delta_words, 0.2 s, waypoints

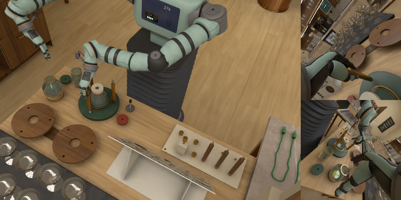R -445 880 938, 0 100 -1, 73 0 -69, 81, tips 13 -10 103, 18 89 104, 3 90 105. L -216 942 752, 1 100 0, 23 0 97, 11, tips 13 -26 106, 17 -49 106, 4 -50 106. Base. Camera 1115, 6 79 61, 100 -8 0

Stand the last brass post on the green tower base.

R right 0t500500500 L left 1 down 3 near 2 tipaway 0 close 11t500489497i500505498m500507497
